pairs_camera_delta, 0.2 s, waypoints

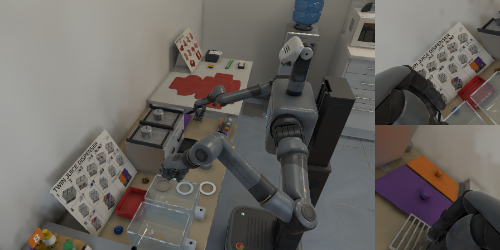R 76 -73 1863, -10 78 61, -95 -26 17, 1, tips 17 36 123, 24 53 125, 6 54 124, -13 42 57. L -47 186 996, -9 78 61, 91 31 -27, 17, tips 17 -30 123, 25 -64 124, 6 -63 125, -13 -40 66. Base. Camera 1115, 1 -81 -59

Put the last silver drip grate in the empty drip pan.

R: position x=-3 y=+16 z=-46 rotation rx=+0.4 ry=-2.1 rz=+2.8 grip=-1 thumb thumb_x=+2 thumb_y=+15 thumb_z=-5 index index_x=-1 index_y=-8 index_z=-3 middle middle_x=+0 middle_y=-6 middle_z=-3 ring ring_x=+0 ring_y=+1 ring_z=-1 | L: position x=+0 y=+0 z=+0 rotation rx=+0.1 ry=+0.2 rz=+0.3 grip=+1 thumb thumb_x=+0 thumb_y=+0 thumb_z=+0 index index_x=+0 index_y=-1 index_z=+0 middle middle_x=+0 middle_y=+1 middle_z=+0 ring ring_x=+0 ring_y=+0 ring_z=+0
